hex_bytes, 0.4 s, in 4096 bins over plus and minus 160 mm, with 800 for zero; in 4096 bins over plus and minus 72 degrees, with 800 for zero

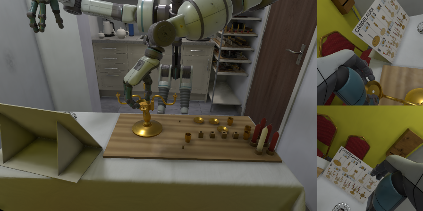R -469 79 900, 0 100 0, -16 0 -99, 119, tips 21 -14 152, 30 130 154, 6 130 155. L -63 320 667, 13 98 15, 77 -20 60, 35, tips 23 -29 153, 34 -85 154, 9 -85 153. Base. Camera 565, 1 46 89, 100 -1 0

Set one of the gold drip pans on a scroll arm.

80080080080080080000080080080080080080080080080084783184680D806801D41800800800800800800800800800800800800
